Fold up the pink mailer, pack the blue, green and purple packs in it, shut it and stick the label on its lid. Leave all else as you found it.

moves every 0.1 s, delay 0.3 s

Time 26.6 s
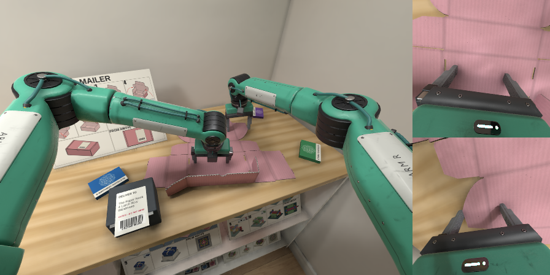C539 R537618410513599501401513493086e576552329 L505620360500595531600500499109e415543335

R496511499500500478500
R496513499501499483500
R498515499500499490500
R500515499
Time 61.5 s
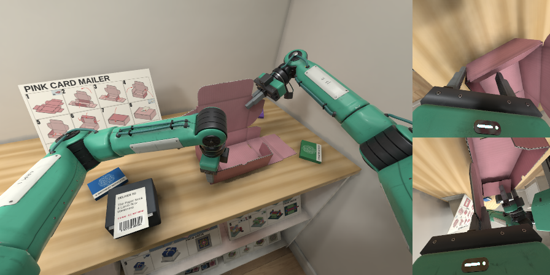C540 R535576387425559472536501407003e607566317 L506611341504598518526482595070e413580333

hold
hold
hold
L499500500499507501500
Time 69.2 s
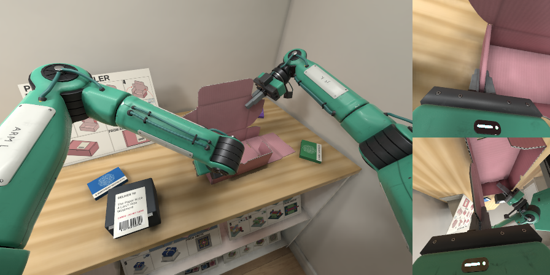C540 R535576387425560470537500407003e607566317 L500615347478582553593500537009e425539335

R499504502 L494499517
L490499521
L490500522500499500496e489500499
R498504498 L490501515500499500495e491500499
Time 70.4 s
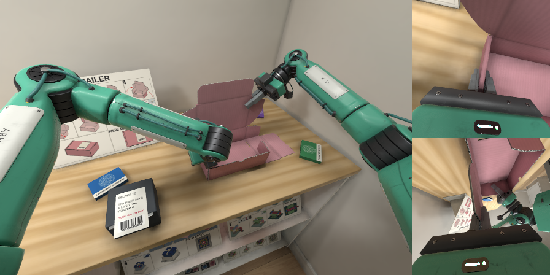C540 R535576389424560473535502406003e607566317 L496615357480582553593499536011e418539334

hold
hold
hold
hold
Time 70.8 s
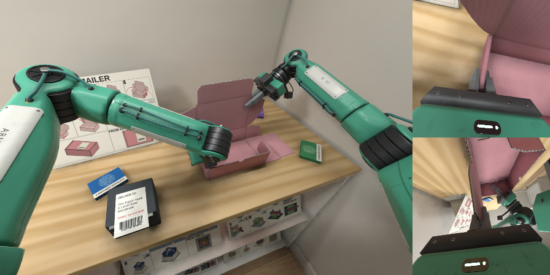C540 R535576389424560473535502406003e607566317 L495615357480582553593500536010e418539334

hold
hold
hold
L501500498
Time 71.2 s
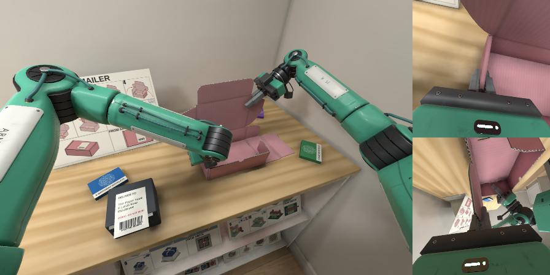C540 R535576389424560473535502406003e607566317 L495615357480582553593500536010e418539334

L503500494
L504501491
L504502490
R498504498 L503506492
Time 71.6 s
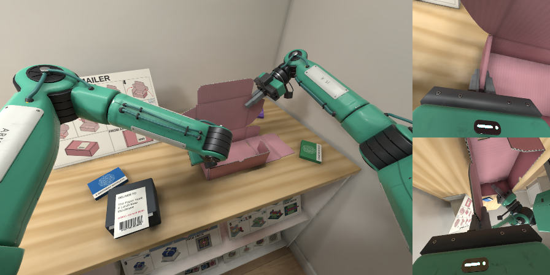C540 R535576389424560473535502406003e607566317 L496615357480582553593500536009e419539334

L501512495
L500516497
L500518498
L500518498
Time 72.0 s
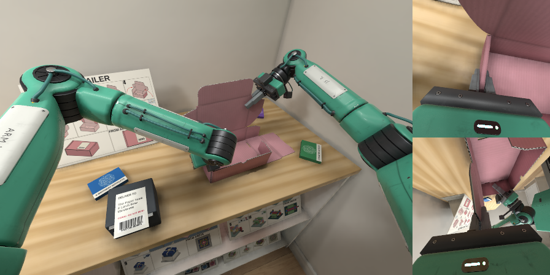C540 R535576388425560471536501407003e606566318 L497616354478582553593500538009e422540335

L500516499500500501504
hold
L499514500502500501495
hold
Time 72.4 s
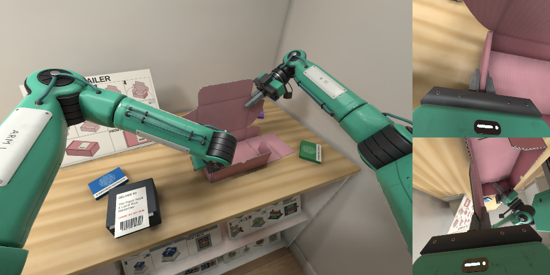C539 R535577389425560472536501407003e606566318 L497618354479583551593500538009e421542336

hold
hold
hold
hold
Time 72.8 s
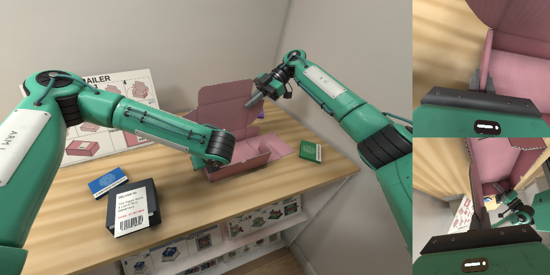C539 R535576389425560472536501407003e606566319 L497618354480584550593500538009e420542336

L499512501504501502504
hold
L498512500504500504520
L493511498502495509500
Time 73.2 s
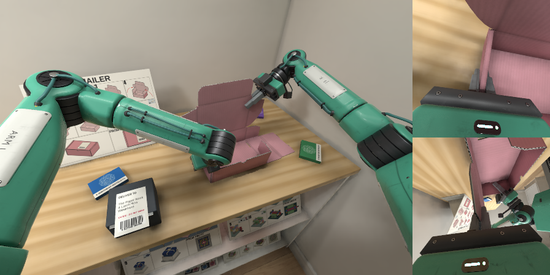C539 R535576389425560472536501407003e606566319 L497618354479584550592500538009e420542336

L489511497500492513500e525499503
L490511497501493511500e520501503
hold
hold
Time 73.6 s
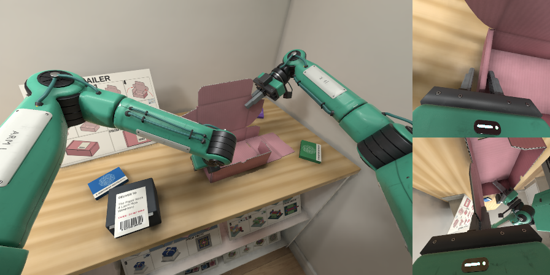C539 R535576389425560472536501407003e606566318 L496618353474584547591505541033e423541336

L497510501504500504496
L499505502505502502500
L502499503506503498500
L504494503507504496500
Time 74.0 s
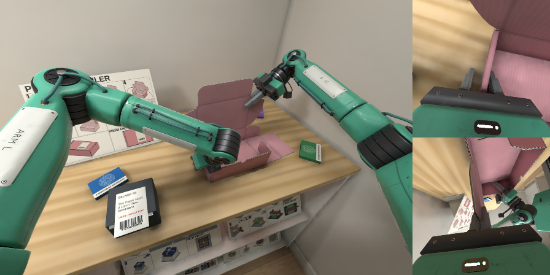C539 R535576389425560472536501407003e606566318 L495618353469584545589510544033e424541336

L504490503506505496500
L503491501504504497500
L501495500
hold
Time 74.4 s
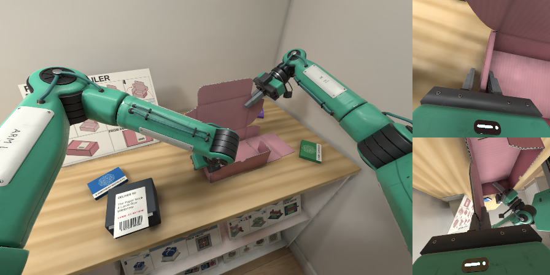C540 R535576388425560471536501407003e606566318 L496616353475583550592503540029e422540335

hold
L505481487e506487498
L509464476500499499500
L507461475500498496500
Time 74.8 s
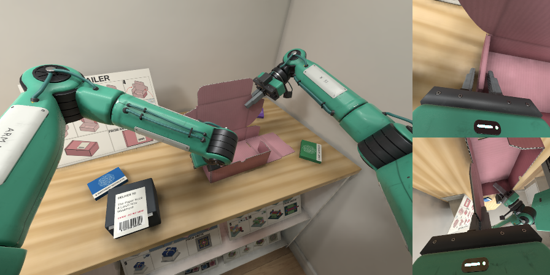C540 R535576388425560471536501407003e606566318 L497615354478582552593501538029e421539334

L500472482498497492515
L492482491496495487500
L488490497495493484500
L486493499495492482500
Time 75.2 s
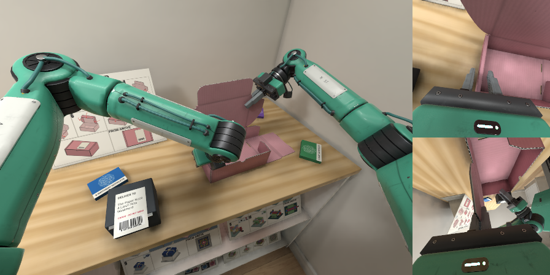C540 R534576388425560472536501407003e606566318 L500602346480583552592497539029e420532333

L486493499496492482500e457511489
L486492499496492482500
L487492499495493482500
L487492500495493482500
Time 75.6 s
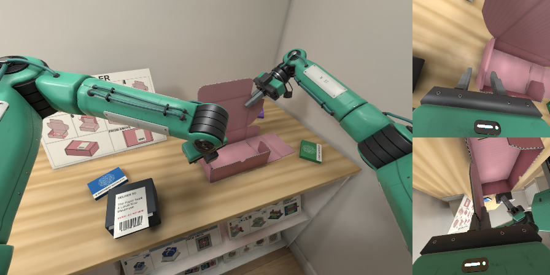C540 R535576388425560471536501407003e606566318 L495598344496589545585479549044e403535329

L487492500495493483500
L487492500495492483500
L487492500495492482500
L487491500496493482500
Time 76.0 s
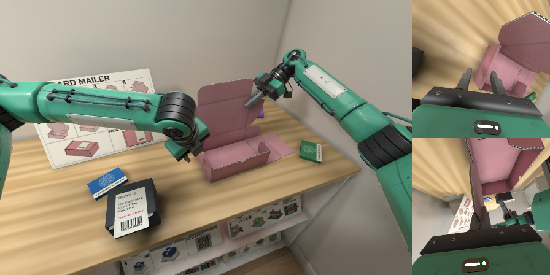C540 R535576388425560471536501407003e606566318 L490594345515591539571463560044e386542322

L487491501496493482500e467515475
L488492502495492482500e470513475
L490493504495492482500
L491494507495493482500
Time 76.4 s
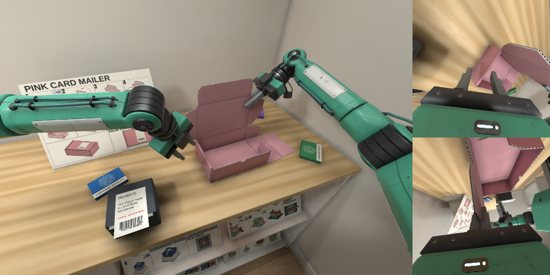C540 R535576388425560471536501407003e606566318 L484591345534587535553451570044e371548313

L492496508495493482500
L493496509496492482500
L493496509496492482500
L492495509496493482500
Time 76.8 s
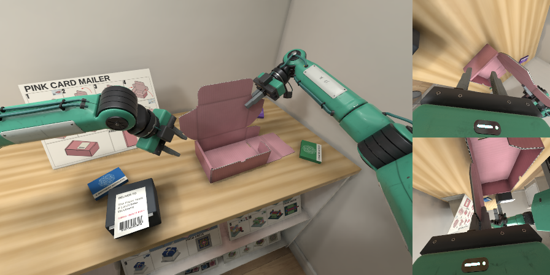C540 R535576388425560471536501407003e606566318 L480588347552579533531446578044e361555303

L492495510495493482500
L492495510495492482500
L492495510496492483500
L492495510496492482500
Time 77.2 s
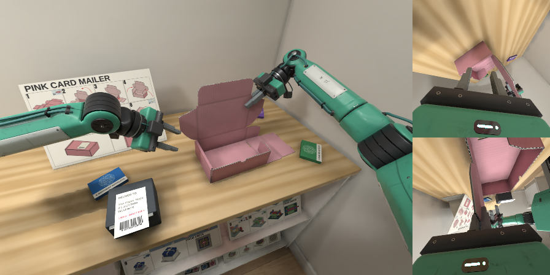C540 R535576388425560471536501407003e606566318 L477587352567565535508447584044e354561294

L492495510496493482500
L491495510495493482500
L492494510495492482500e495504489
L492494513496492482500
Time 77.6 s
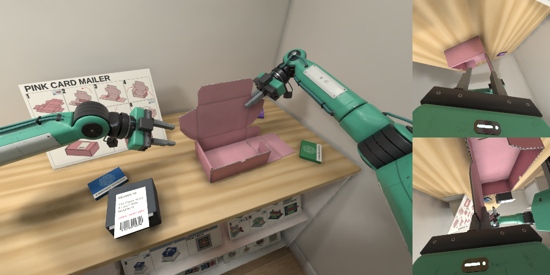C540 R535576388425560471536501407003e606566318 L474585356577549539485454587044e350565287

L493494514496492482500
L494495516496493482500
L495495518495493482500
L495495519495492482500
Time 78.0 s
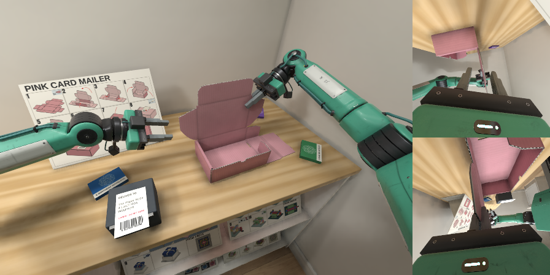C540 R535576388425560471536501407003e606566318 L470583362583531545465467587044e347567282

L495494519496492482500
L495494519496492483500
L495495518496493484500e505516505
L497496511497495489500e504514504
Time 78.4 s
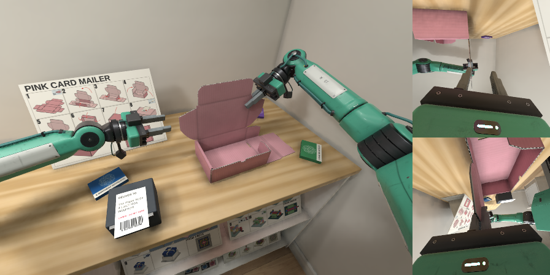C540 R535576388425560471536501407003e606566318 L468581369584513553449485585044e348571282

hold
hold
hold
hold
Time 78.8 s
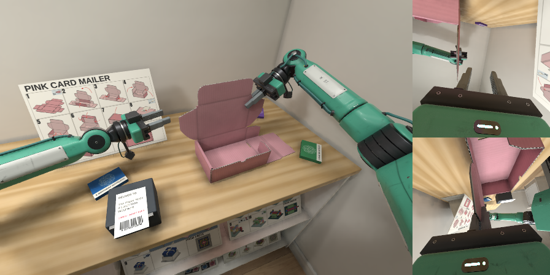C540 R535576388425560471536501407003e606566318 L466580375580500559441500580044e349575283

hold
hold
L502498499
hold
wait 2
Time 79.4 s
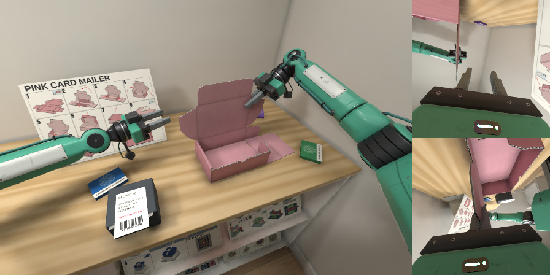C540 R535576388425560471536501407003e606566318 L466579375580500560440500580044e349575284

hold
L515499503501501500500
L527499508
L533498507501502501500
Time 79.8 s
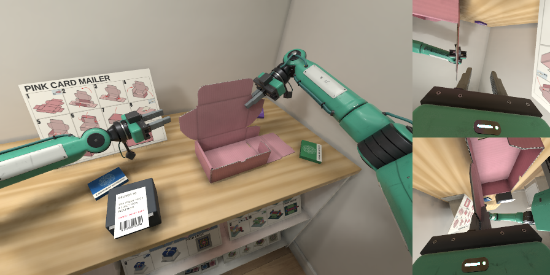C540 R535576388425560471536501407003e606566318 L466579375580500560440500580044e349574284

L530499501501504501500
L525500491501508501500
L518500483500510501500
L514500479500511501500e508548495
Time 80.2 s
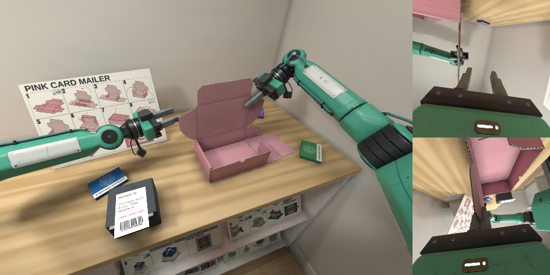C540 R535576388425560471536500407003e606566318 L478579377583500556444498583044e355569294

L520500479500511500500e513542501
L528500483500511500500e517530510
L534500493500507500500e521510522
L537500503500503500488e521495529
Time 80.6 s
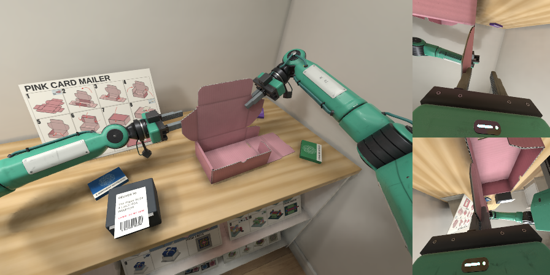C540 R535576388425560470537501407003e606566318 L484579371589501545455498589044e357581294

L536500511e523488532
L531500514500500500479e523489529
L521499512e516494519
L510499507e510499510
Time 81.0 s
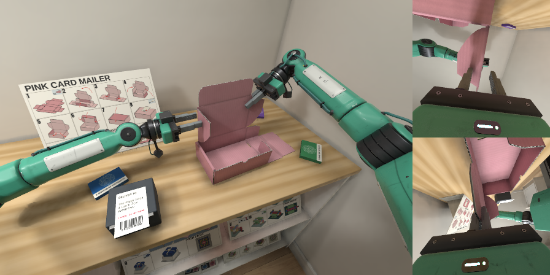C540 R535576388425560471537500407003e606565318 L498579370593501537463498593032e366585303

Le505501504
hold
hold
L501499500500500500480
